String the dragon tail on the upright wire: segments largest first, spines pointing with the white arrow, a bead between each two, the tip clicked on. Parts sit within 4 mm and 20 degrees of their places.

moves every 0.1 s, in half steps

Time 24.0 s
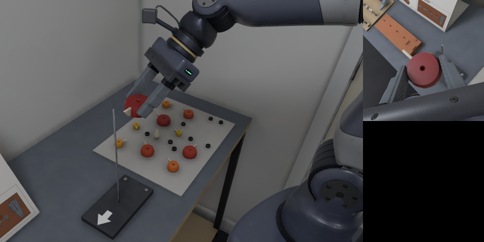C537 R484586373441576471456500590050e589512350

R433506521
R443506519
R463506512
R484506505
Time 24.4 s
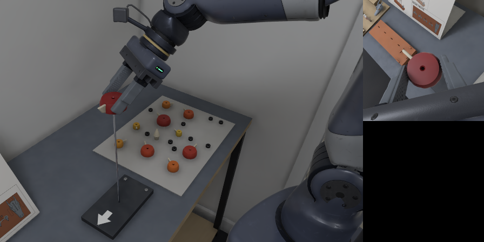C537 R473588376441576471456501590050e578512356

R497508502
R501512502
R503520501
R503528501
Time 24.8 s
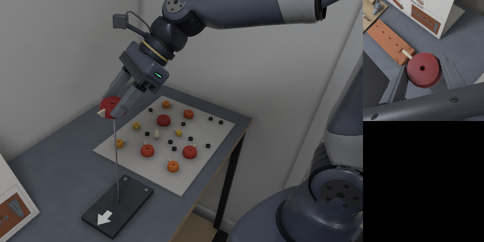C537 R473591376441575471456500590050e576512357

R500544500
R500560500
R500576500
R500586500
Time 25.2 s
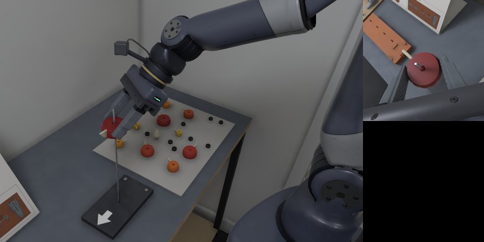C537 R473606376441576471456500590050e571514360

R500592500
R500592500
R500594500501500502500
R499594498
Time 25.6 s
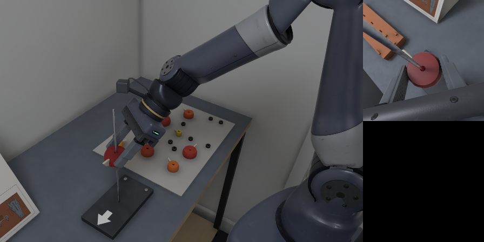C537 R473624376441576471456500590050e558517366

R499594498
R497594499498498501500
R497594499
R497590499
